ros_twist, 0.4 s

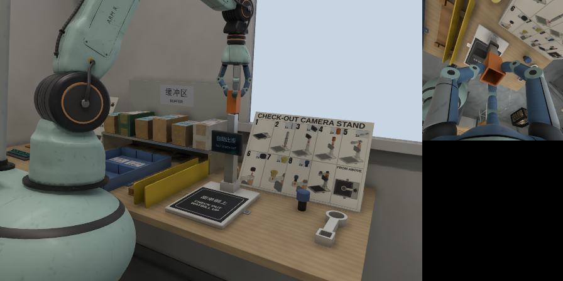R 466 -129 351, 0 0 -100, 0 -100 0, 34, tips 0 -24 145, 23 12 146, -22 12 146. Base. Camera -420 -565 420, 84 49 -23, 51 -86 3

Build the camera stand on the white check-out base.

twist: {linear: {x: -0.002, y: -0.001, z: -0.018}, angular: {x: 0.00, y: -0.01, z: 0.01}}
gripper: {position: 0.019}
thumb: {thumb_x: 0.000, thumb_y: 0.000, thumb_z: 0.000}
index: {index_x: 0.000, index_y: 0.000, index_z: 0.000}
middle: {middle_x: 0.000, middle_y: 0.000, middle_z: 0.000}
cmd_vel: {linear: {x: 0.000, y: 0.000}, angular: {z: 0.000}}
